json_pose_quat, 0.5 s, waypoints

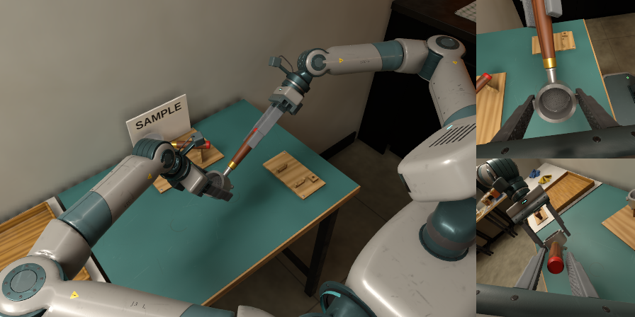R 561 -58 253, -1 82 -57, 71 -40 -58, 43. L 560 63 167, 0 -57 -82, -100 -1 1, 82. Base. Camera -2 429 971, 54 -43 -72, -63 -77 -2
{"right": {"position": [0.561, -0.058, 0.253], "rotation": [0.430, -0.818, -0.340, -0.176], "gripper": 0.043}, "left": {"position": [0.560, 0.063, 0.167], "rotation": [0.214, 0.677, -0.672, 0.211], "gripper": 0.082}, "base": [0.000, 0.000, 0.000]}

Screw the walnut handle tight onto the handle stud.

{"right": {"position": [0.561, -0.056, 0.253], "rotation": [0.242, -0.457, -0.759, -0.395]}, "left": {"position": [0.560, 0.064, 0.169], "rotation": [0.215, 0.675, -0.673, 0.211], "gripper": 0.072}, "base": [0.000, -0.001, 0.000]}
